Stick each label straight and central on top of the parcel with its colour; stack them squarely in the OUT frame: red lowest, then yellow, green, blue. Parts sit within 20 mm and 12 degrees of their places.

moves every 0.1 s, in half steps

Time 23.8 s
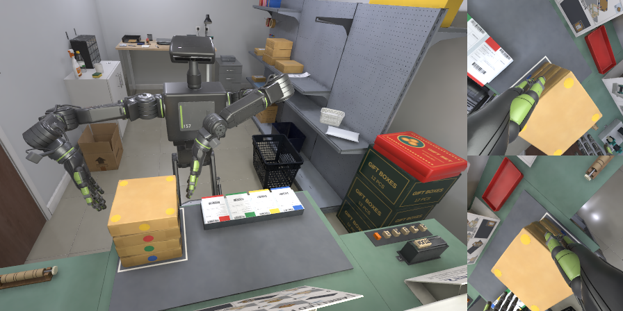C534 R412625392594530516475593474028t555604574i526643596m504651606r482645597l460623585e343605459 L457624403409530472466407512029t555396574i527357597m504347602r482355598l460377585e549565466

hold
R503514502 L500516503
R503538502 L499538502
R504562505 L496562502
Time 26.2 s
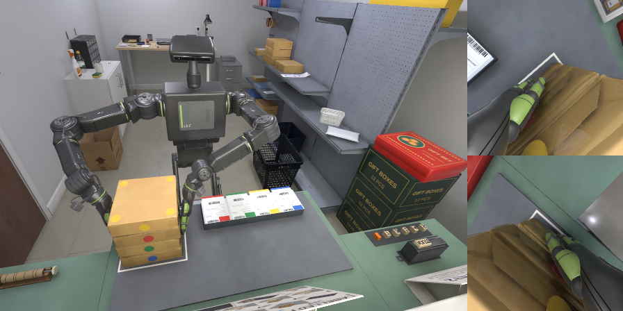C534 R422670392592535514469592475032t554604574i525646593m502656596r479648593l459624584e346615456 L449670397411535471462408509032t555396574i525354594m501343598r481353595l460377585e540600451

R546494449i502495506m503495506 L514494442i503506506m504508509l500501501
R553492442t502500500m504495506r505495507e543514452 L519492435m505508509r503502503
R556490437t503500500i504494507m504494507r505493508l502498502e550514450 L521492432i504506506m505508509r503502504l500499500
R554490438t501500500r506492509e553512449 L519490431i504505506m506509509r503503504
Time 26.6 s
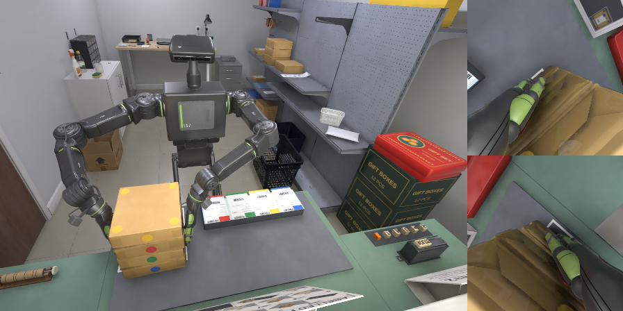C534 R428670379592535515469592475032t556604574i526646594m504656597r480648594l460624584e354617446 L455670384411535471462408508031t555396574i525355595m502344599r482353595l460377585e541606450

R553490439t501500500i503493508m504494508r505492510l501497503 L516490433i504505506m506509510r503506507
R553488442i503493507m503494508r505492509 L513490436m506510510
R555488443i503493507m503493508r505491510l501497503 L514488434i504506507l500499499
R557488443t499500500i503493508r505492509l500498502 L516488435m505510511r501506507
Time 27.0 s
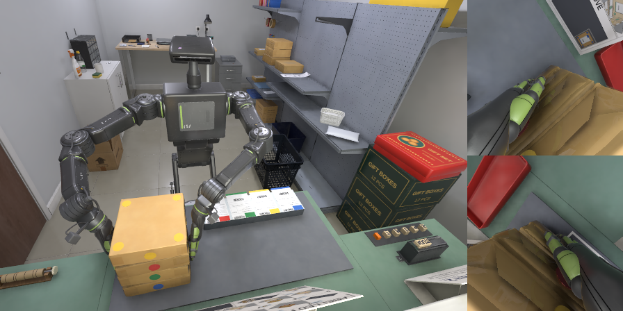C534 R434670366592535515469592475030t556604574i527644596m505655599r482646596l461622585e366618436 L461670370411535471461408509031t555396574i527356596m504345600r484354596l460376584e536612449

R564488447m502494507r505491510l500499502 L520488441i503507507m505509510
R574486461i502493508 L529488455i502507507m504510511
R587486478i502493507m502494508 L541488470m504511511
R596488496i502494507m502492509 L550486488r499506506
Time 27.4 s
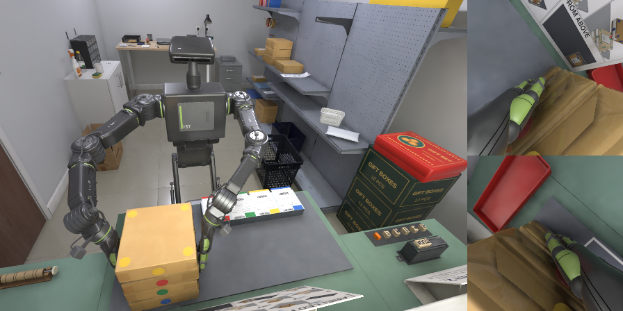C534 R441671357592536514468591475031t555604574i528645595m506656599r482647595l461623585e379619429 L470670362411534472462408509030t555396574i528357597m505346601r484355598l460376584e532616449

R601486512i501493508m501491510l499498502 L554486504r499505505
R603486524m500490512r504490510 L554486514i501505506
R603486528i499492508m499489512r503490510l498498502 L553486518r498504504
R601486530r503489511 L551486518i500504505m502509509
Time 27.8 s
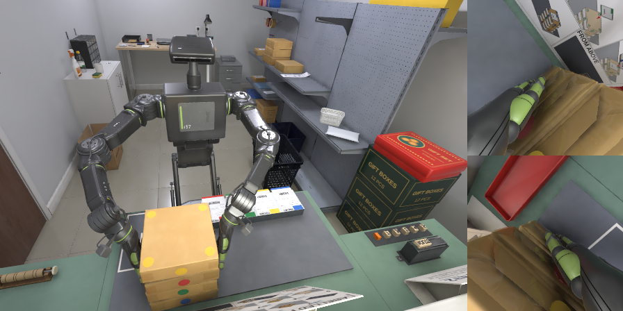C534 R458671358592537514468591473030t556604574i529644596m506655600r484646596l461622586e385619427 L486671363411534471462408510029t555396574i528357598m506347602r484356599l460376584e543616452

R600486529i499492508m499488512r502489511l498498502 L549486517r497504503
R601486530m498489511l498498501 L549486517i499506506r497503503
R600486529i498493507m498490511r502489511l498499501 L549486517i499507507
R599484530m498489511 L548486519i499506506r497504504
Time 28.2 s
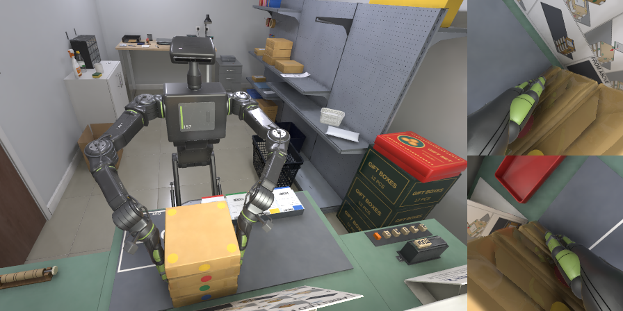C534 R473671361592536514469591473030t556604574i527643597m505654601r483645597l459622586e392619425 L501670366411535471461408510030t555396574i528357598m505346601r483355598l460376584e554616457

R595482528i499493507m498490511 L543486518i499505505m502510510
R597484532m499489511 L545488517i499503503e525504517
R599486530i499493507m499490510l500499500 L547488516i500504504r498504505
R600486531m498491509l501500500 L550486516
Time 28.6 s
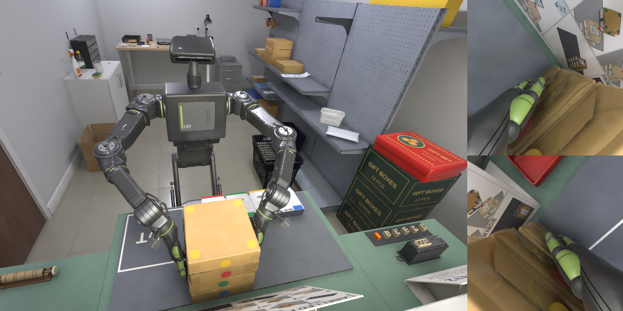C534 R486671364592537514468591473030t556604574i527643597m505654601r483645597l459622586e400619423 L515670370411534471461408510030t555396574i527356597m505346601r482356598l460376584e561615461

R600486531m498489510 L550488516m502510511r499504504
R600486531m498489511 L550488516
R599486530l501500500 L548488515
R599486533m498489511r502489511 L548488515r499503504
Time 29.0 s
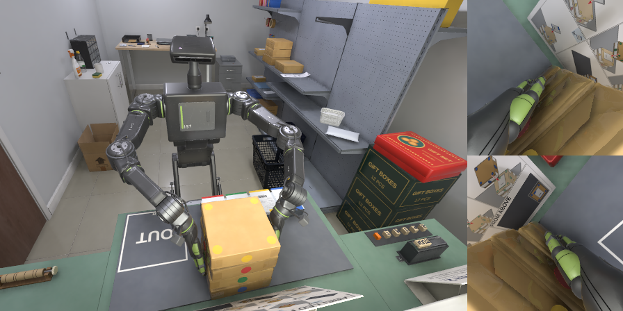C534 R501671366592537514468590472029t556604574i527643597m505654601r483645597l460622586e411618422 L529670373411534471462408510030t555396574i527356596m505346601r481356598l460376584e567616465

R599488533i498493507l500500499 L548488515m502511511
R596488533m498488512 L548488515r500503504
R593488534 L544488514r500503503
R585488533 L535488510i500505505m502511510
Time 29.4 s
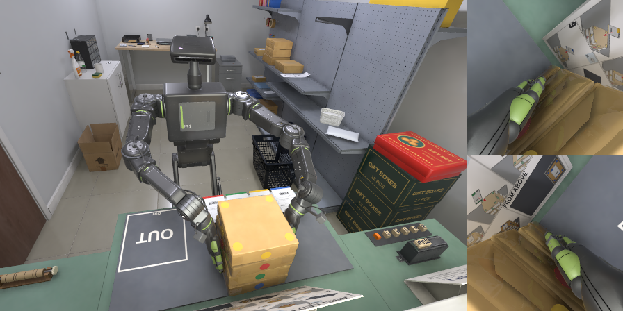C534 R514671369592537514467590472029t556604574i527643597m505654601r482645597l460622585e423618423 L543670376411534471462408510030t555396574i527356597m504346602r481356598l460376584e571617469

R574488530i499494507l500500501 L524488507
R561488528r502488511 L511488505r501503503
R548486526m498487513 L500486503
R538486522i499494506r503488512 Li500505505r501502502
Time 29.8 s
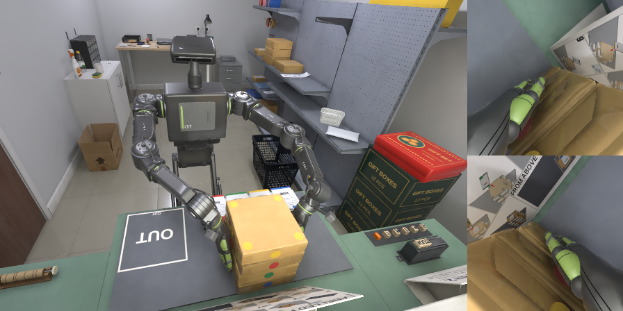C534 R520671370592537514467590472029t556604574i527643598m504654601r482645597l460623585e430618425 L549670377411534471462408510029t555396574i527357597m505347602r482356598l460376584e572617470

R532486520i499495506r503488512 L481488499
Li500505506
Ri499494506
R527486521l500500499 L478488499
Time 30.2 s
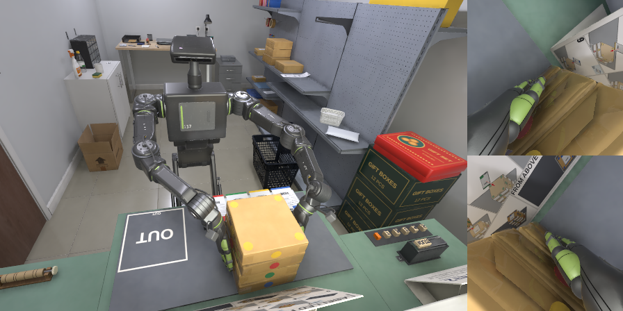C534 R521671370592537513467590472029t556604574i526643598m504654601r482645597l460623585e431619425 L549670377411534471461408510030t555396574i527357597m505347602r482356598l460376584e572617470

R516486519i499491508m499487513 L489488502i500505505
R502486514i500495505m499486513 L504486505r501501502
R490486510i499496504 L513478506m501510510r501501501
R479484505i499498502m499489510l500500501 L514466508i500502503r500499499
